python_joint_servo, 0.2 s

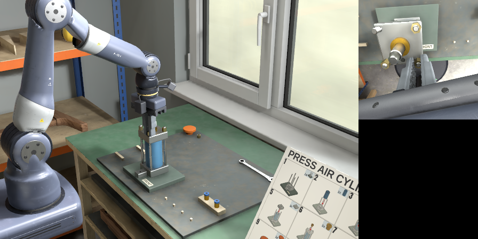R joints 0 22 98 0 59 167, 446 0 195, 0 0 -100, 22 -97 0, 12. Torso joints 471. Base. Camera -233 -1166 826, 52 76 -40, 82 -57 -2
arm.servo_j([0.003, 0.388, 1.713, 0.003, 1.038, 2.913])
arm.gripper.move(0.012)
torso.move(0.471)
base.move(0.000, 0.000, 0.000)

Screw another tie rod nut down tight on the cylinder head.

arm.servo_j([0.003, 0.385, 1.714, 0.002, 1.039, 2.913])
arm.gripper.move(0.027)
